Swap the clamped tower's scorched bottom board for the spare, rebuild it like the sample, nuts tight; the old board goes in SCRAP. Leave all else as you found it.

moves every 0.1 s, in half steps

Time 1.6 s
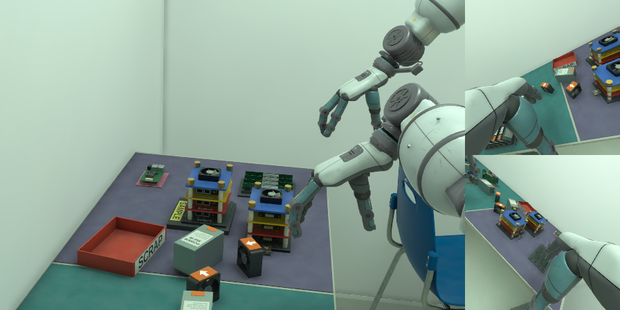C521 R586624629499600501401500485119t521486652i530630654m506630655e687486633 L554630500500600500599500515119t522514652i530370654m506370654e600586391

hold
Ri499500500m500498500
Ri497500500m500476498
Ri494500500m501446482
Ri493500499m502434454
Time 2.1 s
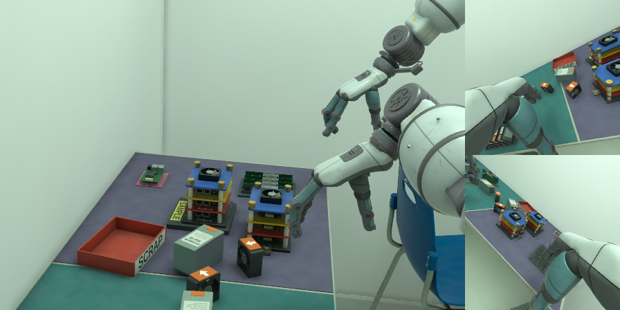C521 R586624629499600501401500485102t521486652i525629653m506588644e687486633 L554630500500600500599500515119t522514652i530370654m506370654e600586391

Rm502453449
Rm502480464
hold
Rm500498492 L500500500
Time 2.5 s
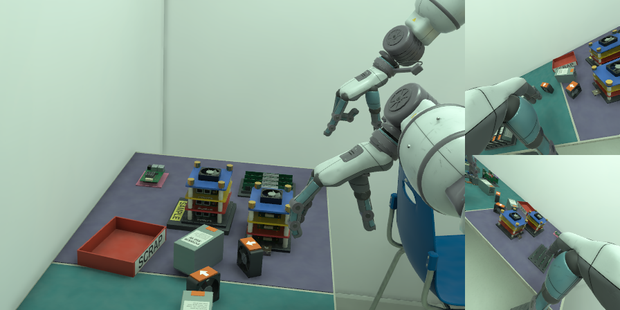C521 R586624629499600501401499485083t521486652i522626654m508555598e687486633 L554630500500600500599500515119t522514652i530370654m506370654e600586391

Ri499499500m500500494
R496500499t500503501i499496500m500500496
R491500495t500507501i500493500
R482502490501500502500t500510501i500493499
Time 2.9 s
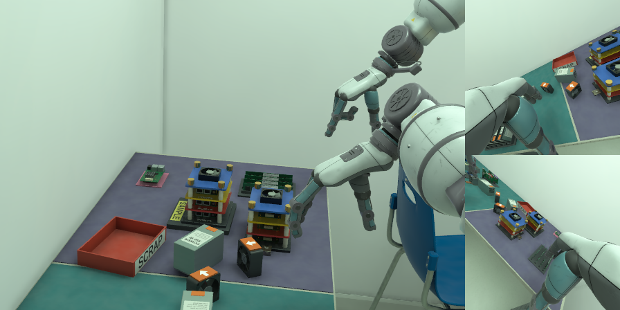C521 R585624628499600501401499485074t522491653i521617656m508555593e686486633 L554630500500600500599500515119t522514652i530370654m506370654e600586391

R475504486t500511501i500493499
R468506480501500502500t500510500i500493499
R459506475503500505500t500510500i500492500
R454506472502500507500t500511500i500490500
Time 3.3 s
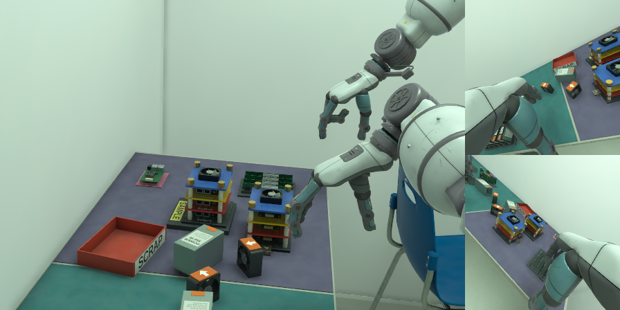C521 R577625624497600502401497485056t522505653i521607655m508555593e681488634 L554630500500600500599500515119t522514652i530370654m506370654e600586391

R451508469502500507500t500511500i500489500
R450508464t500511500i500489500
R449508460500502506500t500510500i501489500
R446506457502502507500t500510500i501490500
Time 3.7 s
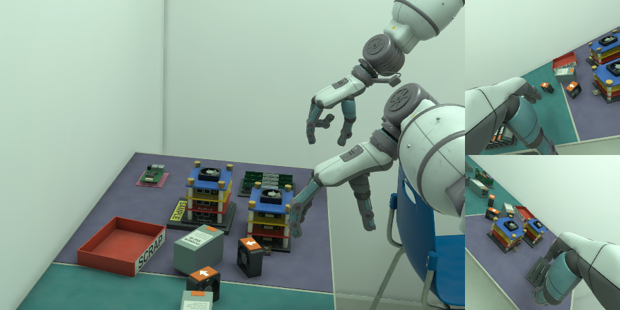C521 R566627616493600504401493486036t522518653i522593655m508554593e671490636 L554630500500600500599500515119t522514652i530370654m506370654e600586391

R449506455500504506500t500509500i501489500e448512501
R451506454500504506500t500510500i501490500
R452504452500504506500t500510500i500495500
R456502451498506506500t500506500i500499500
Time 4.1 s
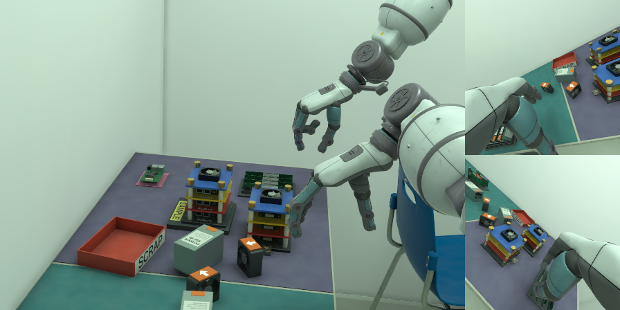C521 R555628606489599504401490489019t522530654i523583655m508554593e659492635 L554630500500600500599500515119t522514652i530370654m506370654e600586391

R460502453499506504500t501512497i502486497m500500498e456516501
R463504456499506504500t500501500i500498500m500500499e460520507
R467504457497506503500t500502500e466522511
R471504458498508501500t500512497i501490497m500500499e469524512
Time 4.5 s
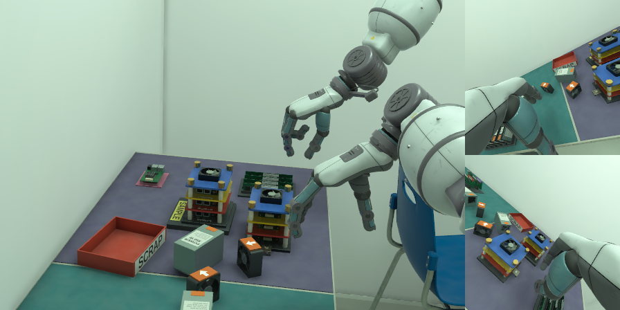C521 R547628596488599504401488494012t522534653i523580654m508554592e649495635 L554630500500600500599500515119t522514652i530370654m506370654e600586391

R476502462498508499500t503529491i505472490m500500496e471524512
R479504465498508499500t499498501i499504501m500500501e473524515
R483504468498508499500e474526517
R486508471496508499500e475526513
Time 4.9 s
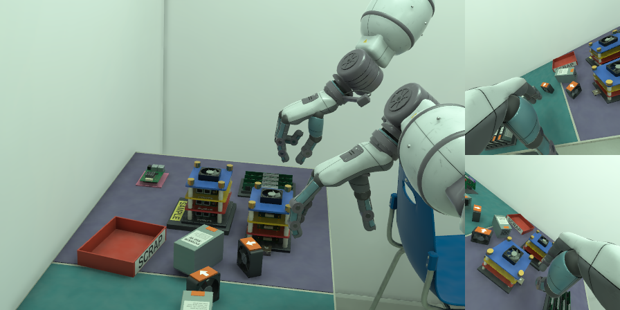C521 R543629589489599503401489500004t521541652i524576654m508554592e643500637 L554630500500600500599500515119t522514652i530370654m506370654e600586391

R489508474496508499500t500494501e477522508
R492508477497508497500e478518504
R494508479499508498500i500501500e479518506
R495510482499506498500e481520507
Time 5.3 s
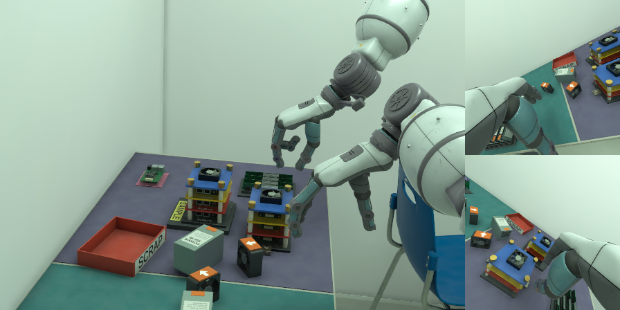C521 R541631583491600502401491507012t521535653i523581655m508555593e638503638 L554630500500600500599500515119t522514652i530370654m506370654e600586391

R498510485499506498500e484518510
R499510489499506498500e486518511
R498506491499504498500e490518512
R500508494499502498500e494520513
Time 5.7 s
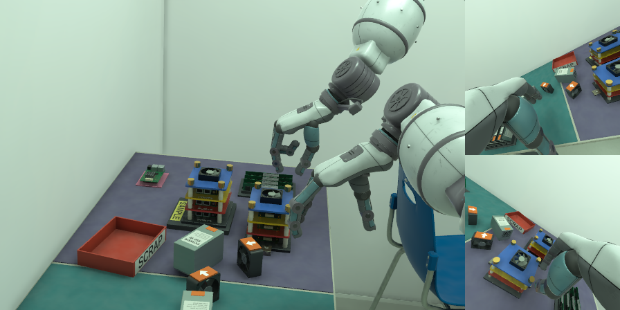C521 R541633581493600501401493510013t521535653i523581655m508555593e635507640 L554630500500600500599500515119t522514652i530370654m506370654e600586391

R500506494499502498500e495520515
R501504496499502498500e497520516
Re501520519
R500502500
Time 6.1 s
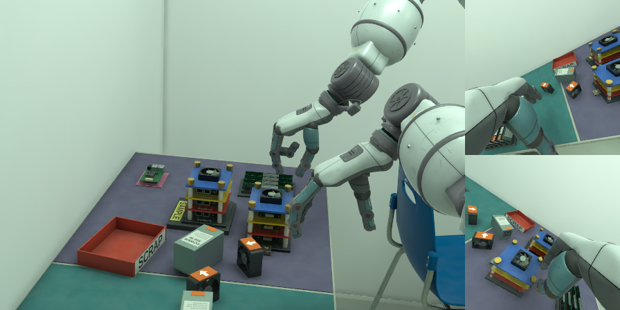C521 R541634580495600501401495511013t521535653i523581655m508555593e634511643 L554630500500600500599500515119t522514652i530370654m506370654e600586391

hold
R501500498
hold
hold
hold
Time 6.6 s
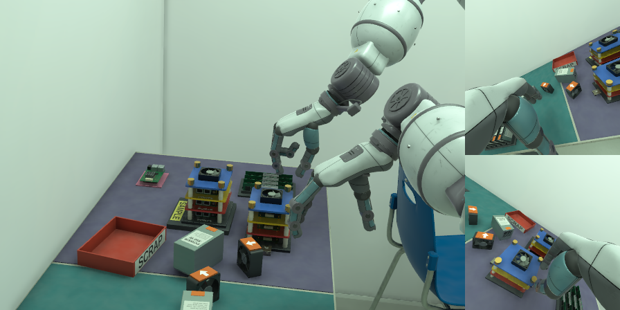C521 R541634580495600501401495511013t521535653i523581655m508555593e634512643 L554630500500600500599500515119t522514652i530370654m506370654e600586391

R499508498
R497514495
R497520495
R499522498
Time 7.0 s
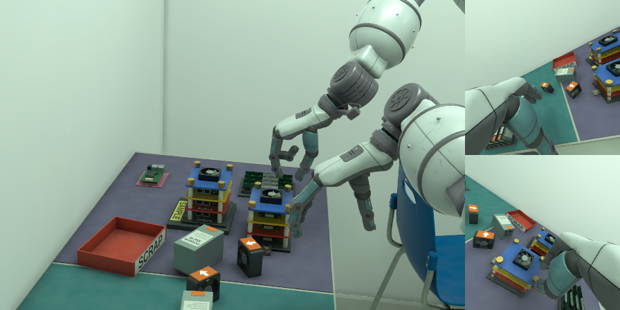C521 R541636579495600501401495511013t521535653i523581655m508555593e632514644 L554630500500600500599500515119t522514652i530370654m506370654e600586391

R502524501
R502524501
R500520500
R500518500
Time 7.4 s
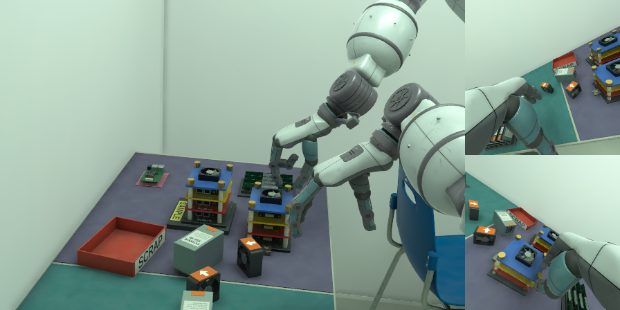C521 R541641579495600501401495511013t521535653i523581655m508555593e630518645 L554630500500600500599500515119t522514652i530370654m506370654e600586391

R500514500
R500512500
hold
R500502500
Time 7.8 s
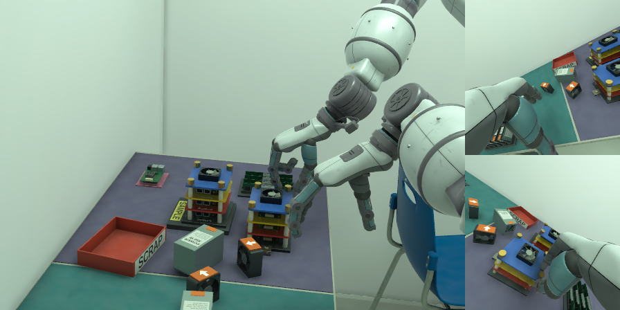C521 R541643579494600501401494511012t521535653i523581655m508555593e629520646 L554630500500600500599500515119t522514652i530370654m506370654e600586391

hold
hold
R500502500500516500500t500503500i500497500
R500502500500530500500t500505500i500496500
R500500500501536498500i500495500
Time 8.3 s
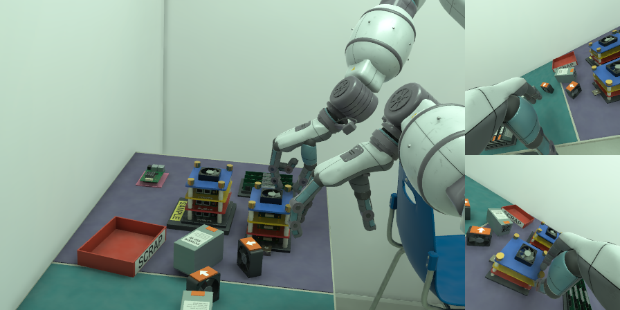C521 R541643579494600501403494522009t521537653i523579655m508555593e626520645 L554630500500600500599500515119t522514652i530370654m506370654e600586391

R500500500501538498500t500504500i501495500
R500500500501538498500t500504500i501495500
R501500498502532499500t500504500i501495500e471504479
R500500500502504501500t500499500i500495500e500528521
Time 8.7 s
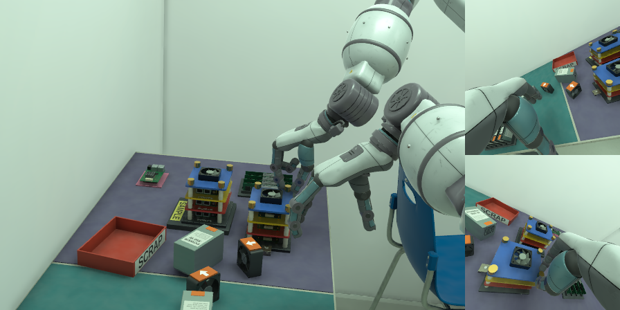C521 R541643579495600502412495547003t521541653i524574655m508555593e620520640 L554630500500600500599500515119t522514652i530370654m506370654e600586391

R499500502500472500500t500503499i500496499
R501500502500454500500t501510497i501491497m500500497
R502500501500452500500t502517495i502486495m500499496
R501500498498452499500t502517495i503485494
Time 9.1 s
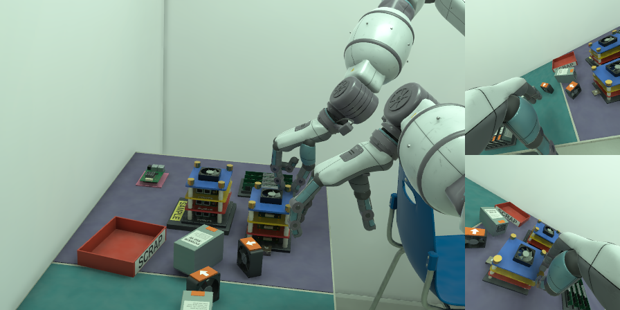C521 R541643579495600502403495522001t522542653i524573655m509554590e627525648 L554630500500600500599500515119t522514652i530370654m506370654e600586391

R500500500498452499500t501517495i503483494m500500496e541508531
R500500500498452501500t502516495m500500496
R500500500498456501500m500500496
R500500500498472499500m500500496
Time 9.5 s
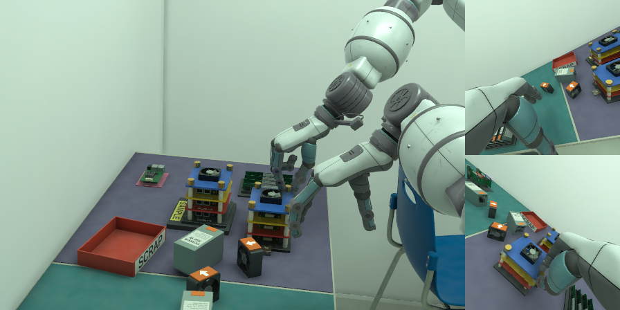C521 R541643579495600500400495492000t521543653i524572655m509554586e634526653 L554630500500600500599500515119t522514652i530370654m506370654e600586391

R500500500500490500500
Rm500500496
hold
R500500500500502500500t502512497i502488496m500500498
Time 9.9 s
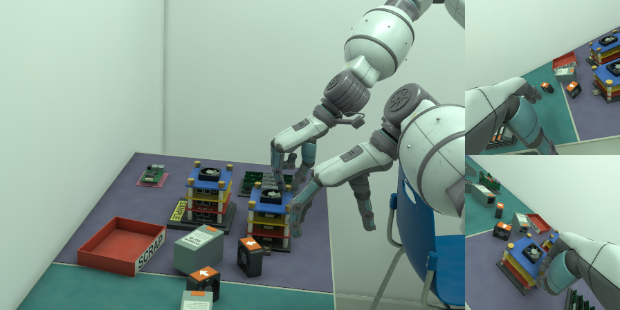C521 R541643579495600499402495484000t521543653i524572655m509554581e635525653 L554630500500600500599500515119t522514652i530370654m506370654e600586391

R502498499500510500500t501504499i501496499m500500501e497498497
R507496498500520500500t500499500i500501500m500500502
R511496497500524500500
R516498494500526500500t500499500
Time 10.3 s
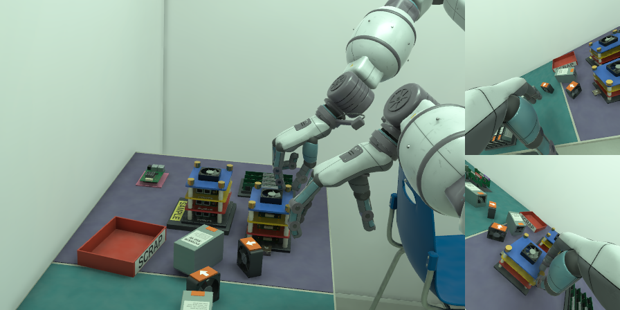C521 R541643579494600500400494493002t521542653i524576656m509554582e634526653 L554630500500600500599500515119t522514652i530370654m506370654e600586391

R520498481500526500500t500498500i500498499
R515500469501522498500t500497500i500497499
R485500479501514498500i500494498
R457500498i500495498
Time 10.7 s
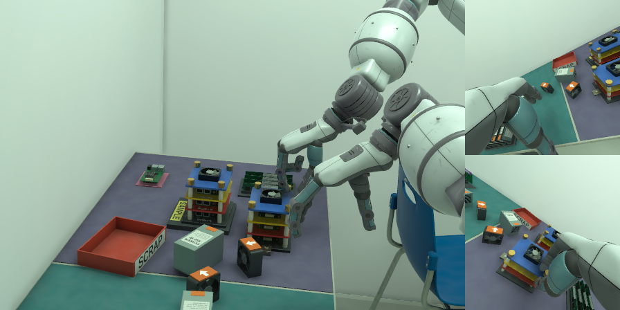C521 R543643575495600500401495511006t521539653i524577655m509554583e629526650 L554630500500600500599500515119t522514652i530370654m506370654e600586391

R465502519i500500499m500500503
R490502534i500502500m500500506e517502513
R496500547m500500506e527506521
R494498548m500499504
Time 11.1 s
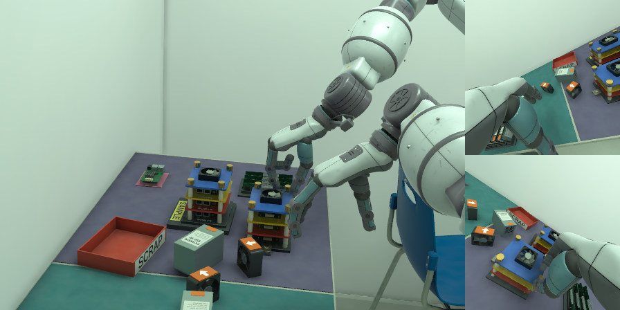C521 R538642580495600500401495511013t524532654i524577654m509554588e630526651 L554630499500600500599500515119t522514652i530370654m506370654e600586390

R515502527t497508499m500500503
R542502500t499505499
R535500475t500501500m500501502
R511498464m500501502
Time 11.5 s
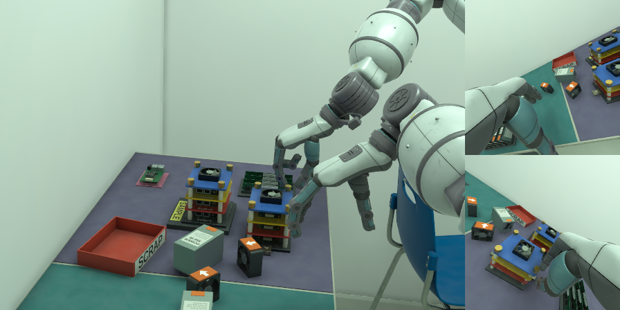C521 R543643582495600500401495511006t521540653i524578655m509554591e635528655 L554630500500600500599500515119t522514652i530370654m506370654e600586391

R504500457
R507502456
R485500475i501492499e471486472
R459498498500500500500e473486473
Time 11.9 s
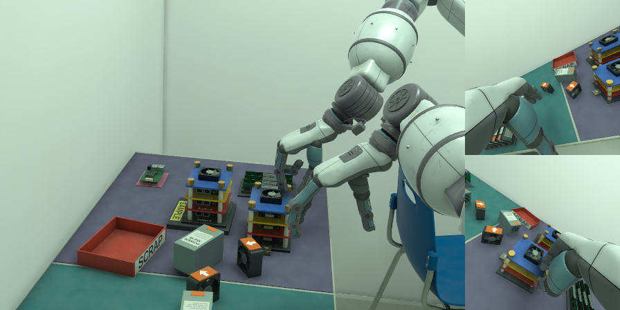C521 R542643574495600501401495511007t521539653i524578655m509555592e628526650 L554630499500600500599500515119t522514652i530370654m506370654e600586391

R467500521i500499500
R489502536i500501500
R495500546
R494500548
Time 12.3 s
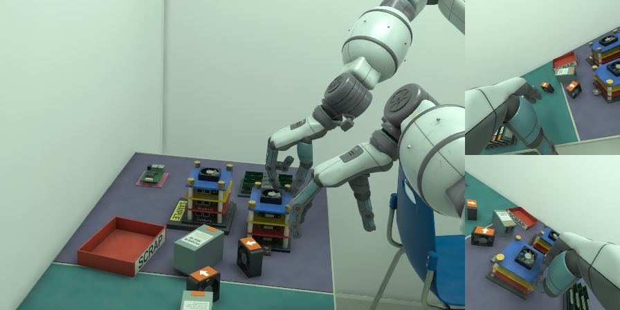C521 R538642579495600500401495511011t526534654i524577655m509555592e630526651 L554630499500600500599500515119t522514652i530370654m506370654e600586390

R521502527t495507498
R551502496t499505499e533508522
R539500474t500501500e506498502
R506498464t501500500
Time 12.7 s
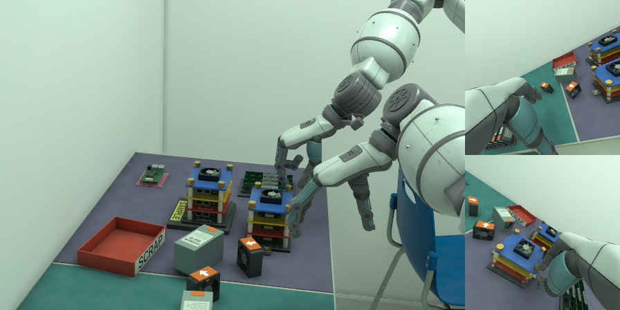C521 R545643582494600500401494512007t521539653i523579655m509555592e635528655 L554630500500600500599500515119t522514652i530370654m506370654e600586391

R496500457
R502502457i501493499
R483500474i501491498
R459498496i501493498
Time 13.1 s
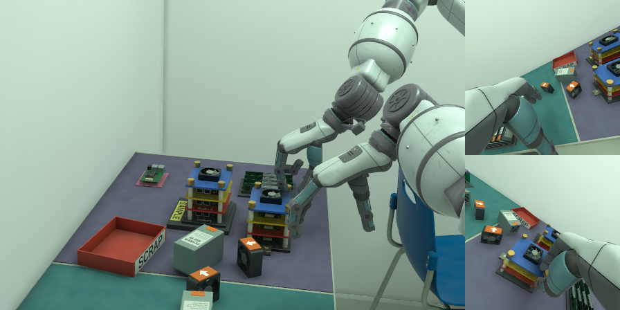C521 R544643575495600501401495512008t521539653i523579655m509555592e628526650 L553630499500600500599500515119t522514652i530370654m506370654e600586391

R467500519i500499500
R487502536i500501501
R493500544i500502501e527506521
R495500546i500501500
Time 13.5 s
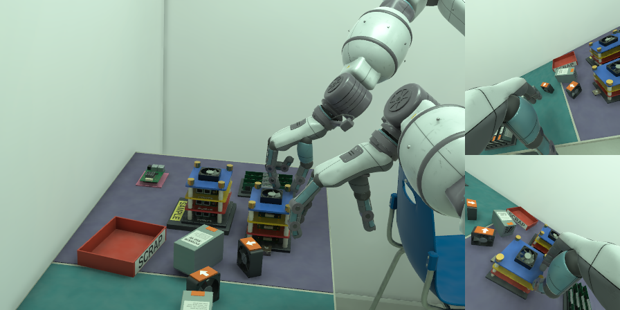C521 R538643579495600500401495511012t525534654i524577655m509555592e630526651 L554630499500600500599500515119t522514652i530370654m506370654e600586390

R522500525t496508499
R551500498t498506499
R538500476t500501500
R506500466
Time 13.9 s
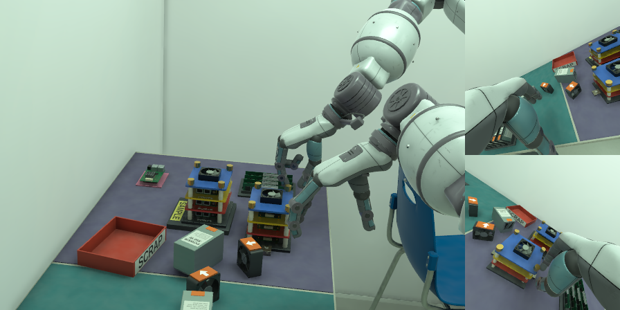C521 R545642582494600500401494512007t521540653i523579655m509555592e635529656 L554630500500600500599500515119t522514652i530370654m506370654e600586391

R496500457
R507502454i501494499
R511500470i501491498
R507498490i501492498
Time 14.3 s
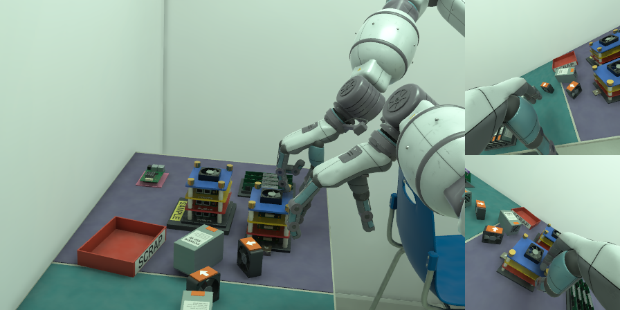C521 R545642574495600501401495511007t521539653i523578655m509555592e630527651 L553630499500600500599500515119t522514652i530370654m506370654e600586390

Ri500498500
Ri500501501
hold
Ri500501500
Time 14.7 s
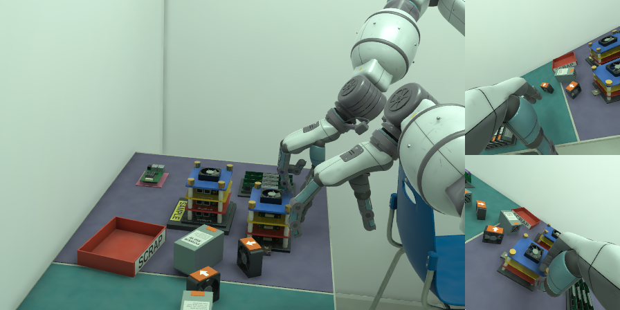C521 R545642574495600500401495511007t521539653i524577655m509555592e630527651 L554630500500600500599500515119t522514652i530370654m506370654e600586391

hold
R500500500
hold
R498500499
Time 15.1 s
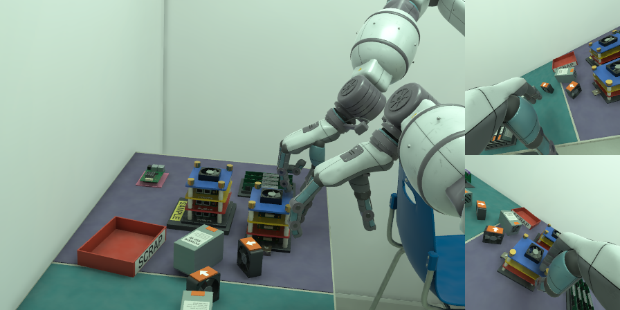C521 R545642574495600501401495511007t521539653i524577655m509555592e630527651 L554630500500600500599500515119t522514652i530370654m506370654e600586391

hold
hold
R472500502e486490485
R450500508e476488476
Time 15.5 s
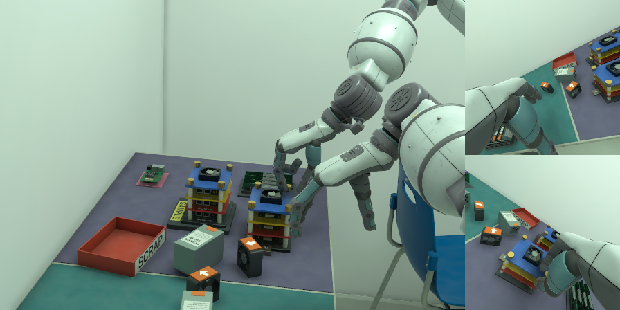C521 R543642575495600501401495512007t521539653i524577655m509555592e628526650 L554630500500600500599500515119t522514652i530370654m506370654e600586391

R463500518
R490502533
R497500545
R496500549
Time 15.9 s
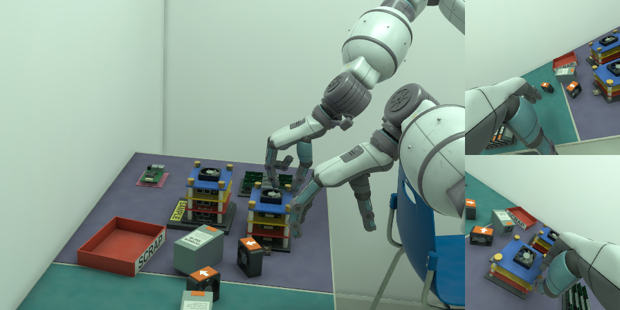C521 R538642580495600500401495511014t525532655i524577655m509555592e630527651 L554630499500600500599500515119t522514652i530370654m506370654e600586390

R521500527t495508498
R549500498e533506522
R537500475t500501500
R506498464
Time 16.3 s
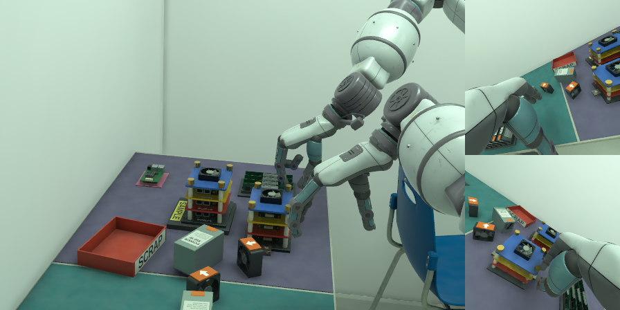C521 R544642581494600501401494512009t521539653i523581656m509555592e635528655 L554630500500600500599500515119t522514652i530370654m506370654e600586391

R498500458
R502502457i501494499
R483502474i501492499
R459498496i500494499
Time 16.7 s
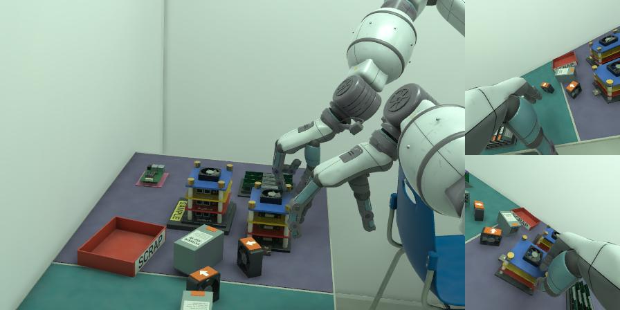C521 R541642574495600501401495512007t521538653i524577655m509555592e628526650 L554630499500600500599500515119t522514652i530370654m506370654e600586391

R467500519i500499500
R490502534i500501500
R495500544e529506523
R492498548e528504519
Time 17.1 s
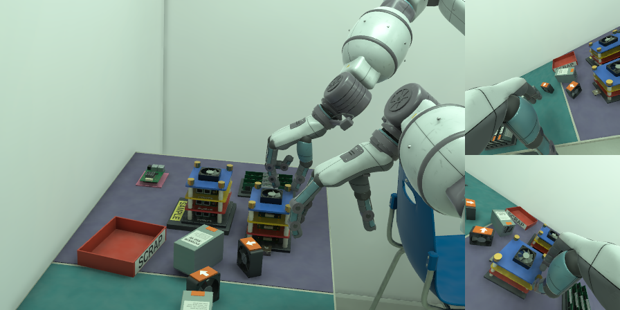C521 R538642581495600500401495511014t523532655i524577655m509555592e630527651 L554629499500600500599500515119t522514652i530370654m506370654e600586390

R521500527t496508498i500501500e533508522
R551502496t498507498
R537500475t500502499
R506498466t501499500
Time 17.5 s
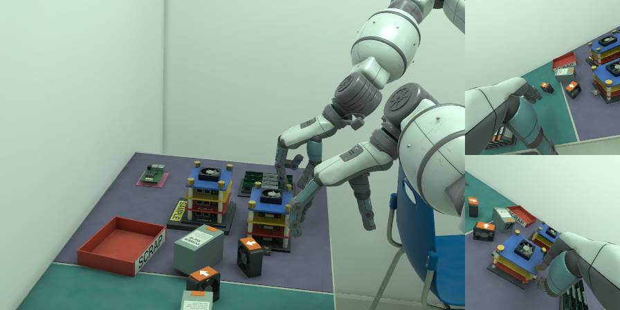C521 R544642582494600500401494512007t521540653i523580655m509555592e635529655 L554630500500600500599500515119t522514652i530370654m506370654e600586391

R498500458
R502502457i501494499
R483500474i501491498
R457498496i501493498
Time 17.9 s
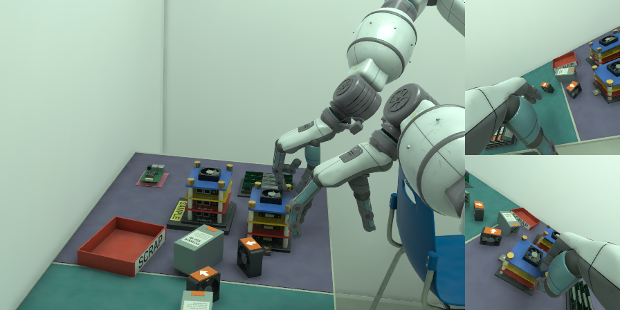C521 R541642574495600501401495511007t522538653i524577654m509555592e629526650 L554630499500600500599500515119t522514652i530370654m506370654e600586391

R467500519i500499500
R490502534i500502501e519504514
R495500544
R493498546t496503500
